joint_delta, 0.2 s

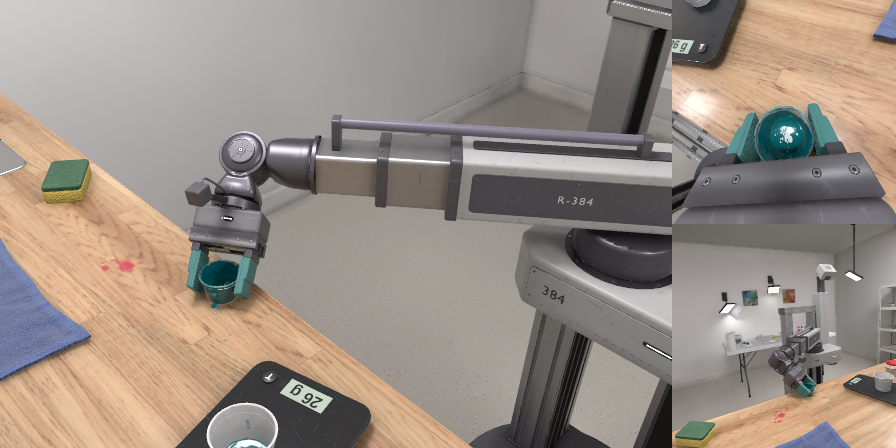R joints 51 76 68 52 -86 93, 508 -345 24, 65 44 -62, 56 -83 0, 55. Torso joints 557. Camera 888 279 621, -57 -59 -57, -72 69 0

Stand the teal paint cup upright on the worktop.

R500500500500500500512
